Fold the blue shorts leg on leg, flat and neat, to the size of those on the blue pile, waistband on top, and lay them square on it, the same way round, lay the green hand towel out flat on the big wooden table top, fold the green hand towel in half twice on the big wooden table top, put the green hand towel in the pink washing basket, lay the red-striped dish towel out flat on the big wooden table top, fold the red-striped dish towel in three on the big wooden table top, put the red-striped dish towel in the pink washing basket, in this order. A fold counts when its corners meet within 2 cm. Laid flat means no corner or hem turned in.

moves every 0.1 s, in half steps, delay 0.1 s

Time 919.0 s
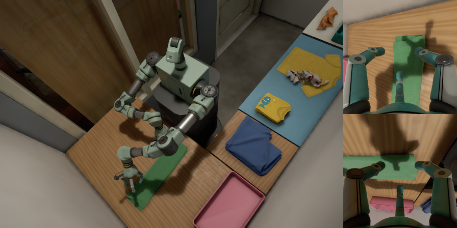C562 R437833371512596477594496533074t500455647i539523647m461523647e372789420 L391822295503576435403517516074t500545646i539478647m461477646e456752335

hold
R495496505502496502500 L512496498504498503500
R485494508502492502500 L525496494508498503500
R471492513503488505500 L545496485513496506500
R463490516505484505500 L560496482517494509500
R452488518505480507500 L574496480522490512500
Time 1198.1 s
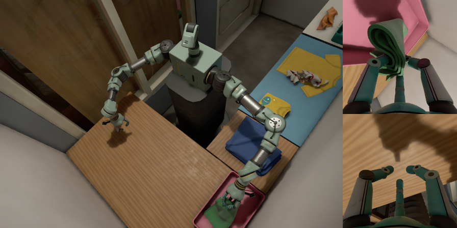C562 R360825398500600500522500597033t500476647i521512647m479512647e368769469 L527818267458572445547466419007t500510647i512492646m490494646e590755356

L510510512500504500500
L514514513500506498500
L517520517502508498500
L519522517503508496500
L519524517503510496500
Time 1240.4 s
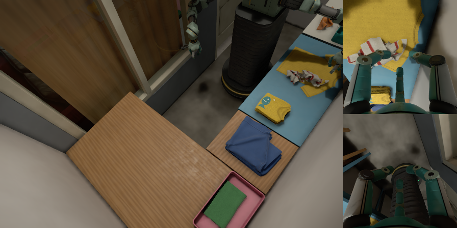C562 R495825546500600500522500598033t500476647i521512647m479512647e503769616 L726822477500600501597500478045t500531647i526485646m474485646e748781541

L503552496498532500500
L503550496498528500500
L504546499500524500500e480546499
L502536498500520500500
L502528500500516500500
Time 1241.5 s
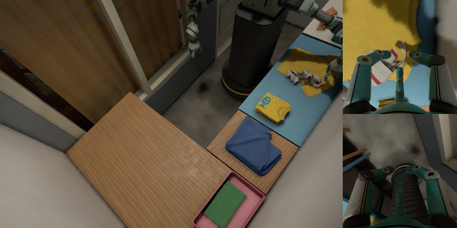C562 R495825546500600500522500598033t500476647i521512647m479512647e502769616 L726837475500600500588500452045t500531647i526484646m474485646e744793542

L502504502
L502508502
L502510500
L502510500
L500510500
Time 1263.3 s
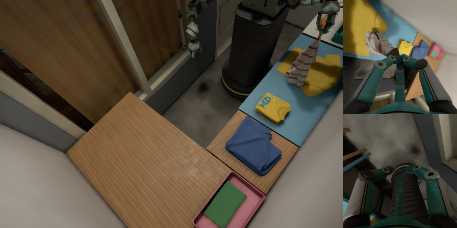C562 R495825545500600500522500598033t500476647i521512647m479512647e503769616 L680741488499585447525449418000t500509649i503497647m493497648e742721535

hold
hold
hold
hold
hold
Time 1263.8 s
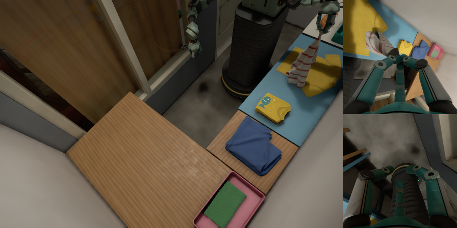C562 R495825545500600500522500598033t500476647i521512647m479512647e503769616 L680741488499585447525449418000t500509649i503497647m493497648e742721535

hold
hold
hold
hold
hold
hold
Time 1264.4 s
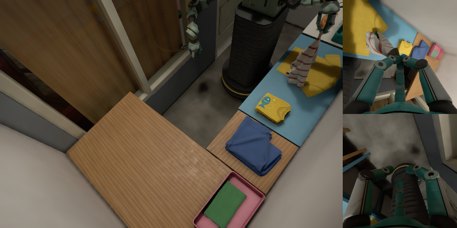C562 R495825545500600500522500598033t500476647i521512647m479512647e503769616 L680741488499585447525449418000t500509649i503497647m493497648e742721535

hold
hold
hold
hold
hold
hold
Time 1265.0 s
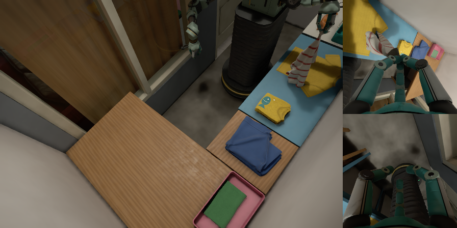C562 R495825545500600500522500598033t500476647i521512647m479512647e503769616 L680741488499585447525449418000t500509649i503497647m493497648e742721535

hold
hold
hold
hold
hold
L498506498500500502500
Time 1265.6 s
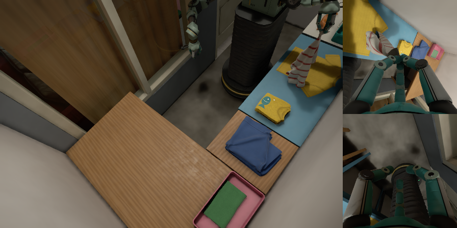C562 R495825545500600500522500598033t500476647i521512647m479512647e503769616 L680741488499585447525449418000t500509649i503497647m493497648e742721535

L493514491499502504500
L485528479501504508500
L479536470500508512500
L472542463499508516500
L466544460497510516500
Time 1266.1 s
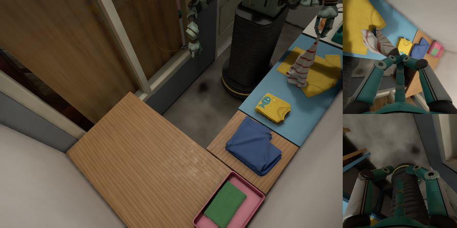C562 R495825546500600500522500598033t500476647i521512647m479512647e503769616 L676748483491585447526451417000t500509649i503497647m493497648e741731527

L458542458496510513500
L450538461496514513500
L441532464494514511500
L434528469494514509500
L427524476495514507500
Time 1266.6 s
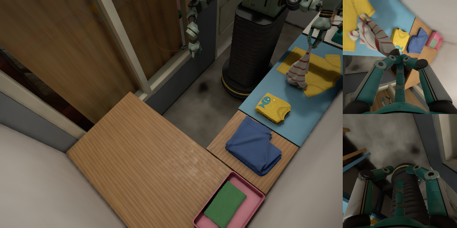C562 R495825545500600500522500598033t500476647i521512647m479512647e503769616 L664756474478581446522451416000t500509649i503497646m493497648e735747515

L422520479495516507500
L422512483493516507500
L421506485489516504500
L420498491487516504500
L418494494488516502500
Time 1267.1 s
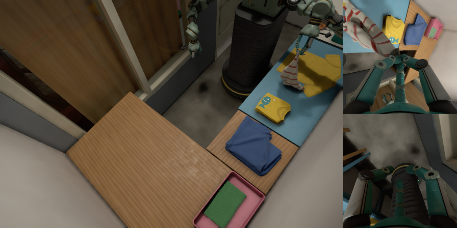C562 R495825545500600500522500598033t500476647i521512647m479512647e503769616 L647759469468577445514447417000t500509649i503497646m493497648e718760500

L415492498488516502500
L415490500488516502500
L418490502488516502500
L422490505488516502500e432508472
L428488508484518501500e437510477
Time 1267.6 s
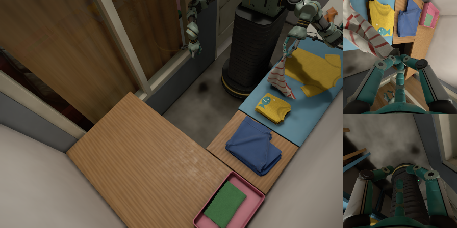C562 R495825545500600500522500598033t500476647i521512647m479512647e503769616 L629758468461572443505440420000t500509649i503497646m493497648e702763492

L431486511480520501500
L435484513476522500500
L437484512476522500500e438524485
L441486512476520498500m537520466e451518488
L449486512478518498500e453516492
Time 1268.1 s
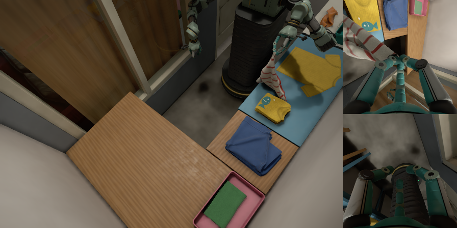C562 R495824546500600500522500598033t500476647i521512647m479512647e503769616 L614755469452563439493428431000t500508648i501497646m492497649e690766488

L463486512482514499500e465516494
L476488512488510500500e472518495
L488490508
hold
Li470520470
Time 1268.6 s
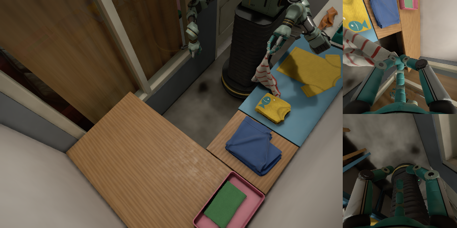C562 R495825546500600500522500598033t500476647i521512647m479512647e503769616 L609753471448558437488422438000t500508648i501497646m492497649e685767487

hold
hold
hold
hold
hold
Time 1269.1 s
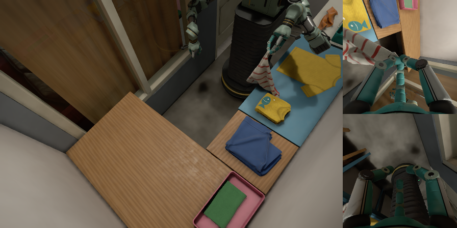C562 R495825546500600500522500598033t500476647i521512647m479512647e503769616 L609753471448558437488422438000t500508648i501497646m492497649e685767487

hold
hold
hold
hold
hold
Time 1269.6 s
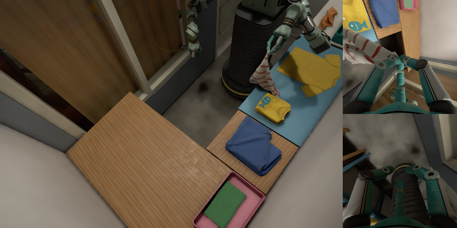C562 R495825546500600500522500598033t500476647i521512647m479512647e503769616 L609753471448558437488422438000t500508648i501497646m492497649e685767487

hold
hold
hold
hold
hold
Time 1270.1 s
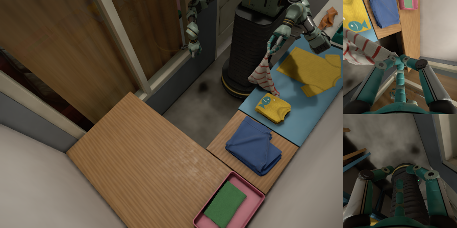C562 R495825546500600500522500598033t500476647i521512647m479512647e503769616 L609753471448558437488422438000t500508648i501497646m492497649e685767487

hold
hold
hold
hold
hold
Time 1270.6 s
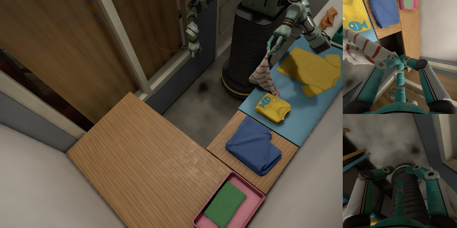C562 R495825546500600500522500598033t500476647i521512647m479512647e503769616 L609753471448558437488422438000t500508648i501497646m492497649e685767487

hold
hold
hold
hold
hold
hold
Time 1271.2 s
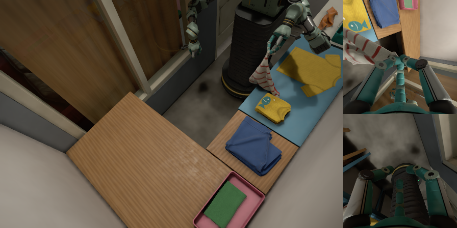C562 R495825546500600500522500598033t500476647i521512647m479512647e503769616 L609753471448558437488422438000t500508648i501497646m492497649e685767487

hold
hold
hold
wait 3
L495494507498502500500
L488490510496504499500
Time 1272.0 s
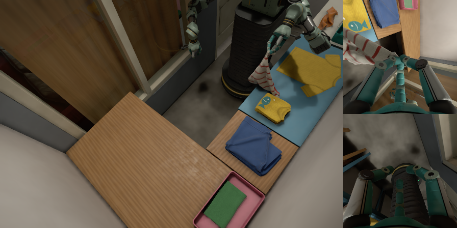C562 R495825546500600500522500598033t500476647i521512647m479512647e503769616 L609753471448558437488422438000t500508648i501497646m492497649e685767487

L475484516492504499500
L466478521490504498500
L457474525489506496500
L453470529487508496500
L448470532485508495500e449468491
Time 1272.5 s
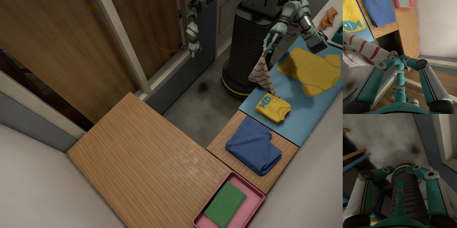C562 R495825546500600500522500598033t500476647i521512647m479512647e503769616 L601749474446554435484418444000t500508648i501497646m492497649e678763486

L448470532484508497500
L448472532484508497500e448466497
L446472529486508498500e450466498
L446474529486508498500e447468501
L446472529488508500500e441480502
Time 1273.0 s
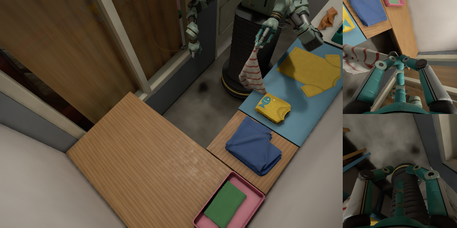C562 R495825546500600500522500598033t500476647i521512647m479512647e503769616 L589743480444548433479413455000t500507648i501497646m492497649e668754485

L448474532492508501500e435492503
L448476530493508503500e436498505
L446476529493508503500e434502507
L446476529493508505500e440500508
L446476529495508505500e441496510
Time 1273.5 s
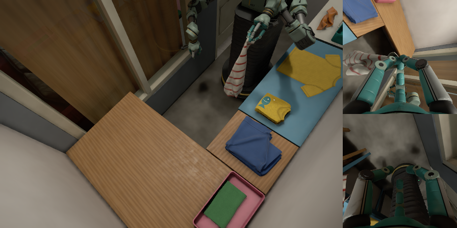C562 R495825546500600500522500598033t500476647i521512647m479512647e502769616 L577739486440544433478410461000t500507648i501497646m492497649e655751486

L446476529495508505500e452486510
L446478529495508503500e445492513
L447476528493508503500e447498511
L451480526495508503500e445510513
L456482523495506503500e449510514
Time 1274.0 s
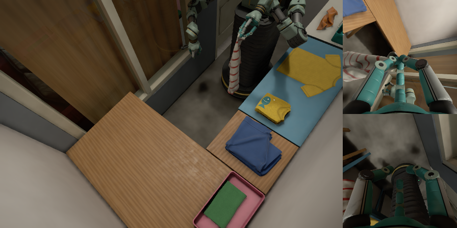C562 R495825546500600500522500598033t500476647i521512647m479512647e503769616 L565734491435540435478409466000t500507648i501497646m492497649e644748488

L466486521497506504500e460512511
L477488514e468514509
L490492511498502502500e479512507
L497496506e487510504
hold
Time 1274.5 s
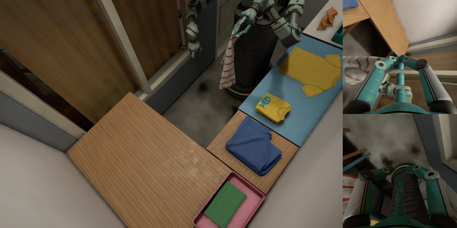C562 R495825546500600500522500598033t500476647i521512647m479512647e503769616 L559732494433538436479408468000t500507648i501497646m492497649e638749490

hold
hold
hold
hold
L506496501
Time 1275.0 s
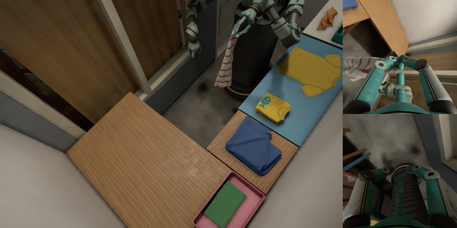C562 R495825546500600500522500598033t500476647i521512647m479512647e503769616 L559732494433538436479408468000t500507648i501497646m492497649e638749490

hold
hold
hold
hold
hold
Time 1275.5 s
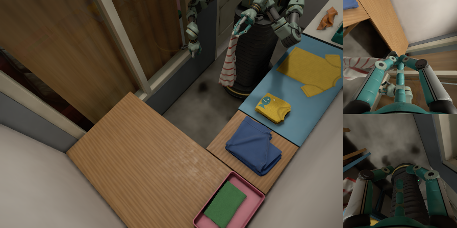C562 R495825546500600500522500598033t500476647i521512647m479512647e503769616 L559732494433538436479408468000t500507648i501497646m492497649e639749490

hold
hold
hold
hold
hold
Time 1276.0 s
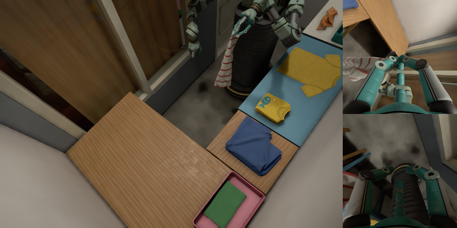C562 R495825546500600500522500598033t500476647i521512647m479512647e503769616 L559732494433538436479408468000t500507648i501497646m492497649e639749490

hold
hold
hold
hold
hold
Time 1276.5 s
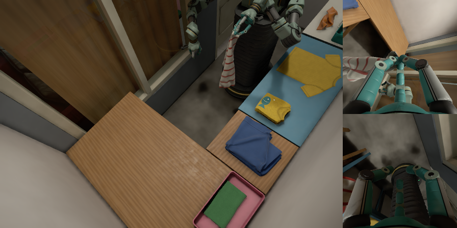C562 R495825546500600500522500598033t500476647i521512647m479512647e503769616 L559732494433538436479408468000t500507648i501497646m492497649e639749490

hold
hold
hold
hold
hold
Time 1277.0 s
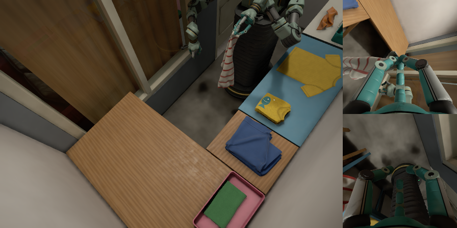C562 R495825546500600500522500598033t500476647i521512647m479512647e503769616 L559732494433538436479408468000t500507648i501497646m492497649e639749490

hold
hold
hold
hold
hold
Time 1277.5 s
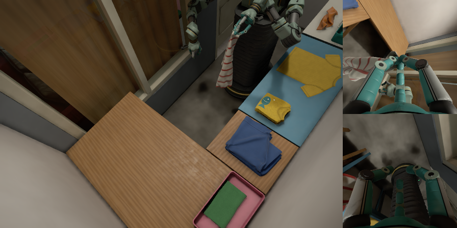C562 R495825546500600500522500598033t500476647i521512647m479512647e503769616 L559732494433538436479408468000t500507648i501497646m492497649e639749490

hold
hold
hold
hold
hold
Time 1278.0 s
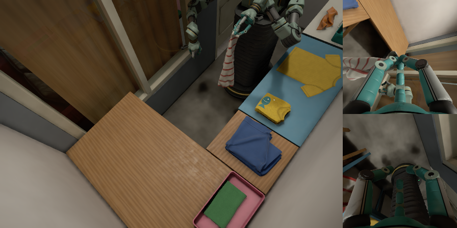C562 R495825546500600500522500598033t500476647i521512647m479512647e503769616 L559732494433538436479408468000t500507648i501497646m492497649e639749490

hold
hold
hold
hold
hold
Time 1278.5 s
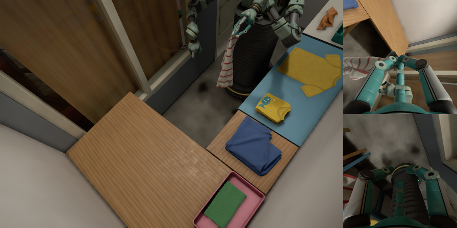C562 R495825546500600500522500598033t500476647i521512647m479512647e503769616 L559732494433538436479408468000t500507648i501497646m492497649e639749490

hold
hold
hold
hold
hold
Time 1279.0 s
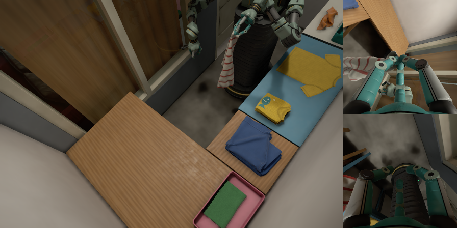C562 R495825546500600500522500598033t500476647i521512647m479512647e503769616 L559732494433538436479408468000t500507648i501497646m492497649e639749490

hold
hold
hold
hold
hold
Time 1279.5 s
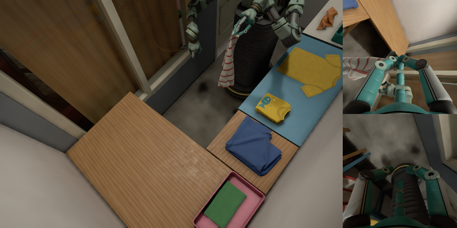C562 R495825546500600500522500598033t500476647i521512647m479512647e503769616 L559732494433538436479408468000t500507648i501497646m492497649e639749490

hold
hold
hold
hold
hold
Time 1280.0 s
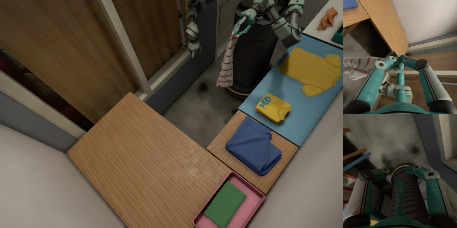C562 R495825546500600500522500598033t500476647i521512647m479512647e503769616 L559732494433538436479408468000t500507648i501497646m492497649e639749490

hold
hold
hold
hold
hold
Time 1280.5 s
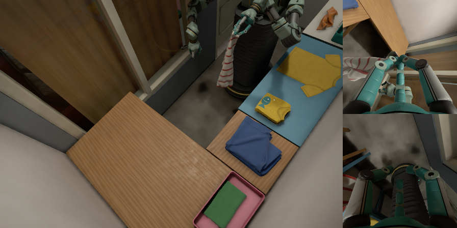C562 R495825546500600500522500598033t500476647i521512647m479512647e503769616 L559732494433538436479408468000t500507648i501497646m492497649e639749490

hold
hold
hold
B503500500
B508500500
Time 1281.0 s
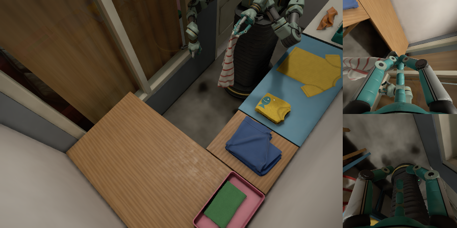C562 R495825546500600500522500598033t500476647i521512647m479512647e502769616 L559732494433537436479408468000t500507648i501497646m492497649e638749490

B514500500
B520500499
B525500499
L500500500 B531500499
B536501499
